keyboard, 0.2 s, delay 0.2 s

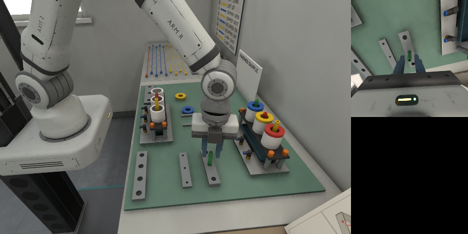R 88 402 371, 0 100 0, 99 0 -11, 26. Base. Camera 1302, -2 59 80, 100 3 0

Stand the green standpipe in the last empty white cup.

> a1 w1
